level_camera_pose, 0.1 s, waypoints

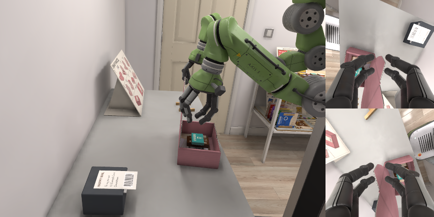R 149 311 1017, -21 98 2, 88 19 -43, 24, tips 19 -20 147, 18 20 147, -18 20 147, -18 -20 147. L 114 310 663, -21 98 2, -95 -19 -25, 24, tips 19 20 147, 18 -20 147, -18 -20 146, -18 20 146. Base. Camera 543, 2 40 92, 100 -6 0
R537578504479598502588519457024t500500500i500500500m500500500r500500500 L529577416479598502405481475024t500500500i500500500m500500500r500500500 B500500500

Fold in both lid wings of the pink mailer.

R529583500487599502597513481024t500501500 L521583422487599501401487500023m500500499
